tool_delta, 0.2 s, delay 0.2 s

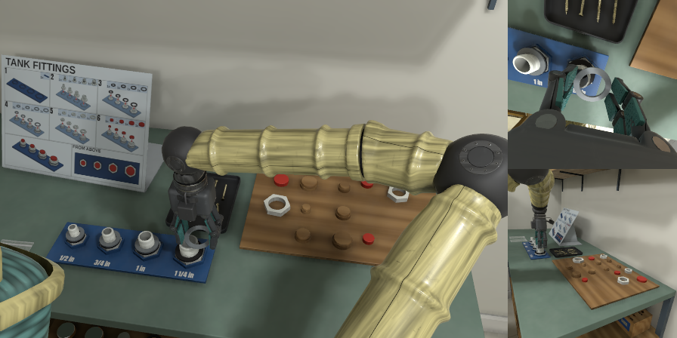R -127 782 659, 0 100 0, 98 0 -20, 60. Base. Camera 869, -1 67 74, 100 1 0

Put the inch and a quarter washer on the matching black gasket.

R493478508500500494494 B500500500
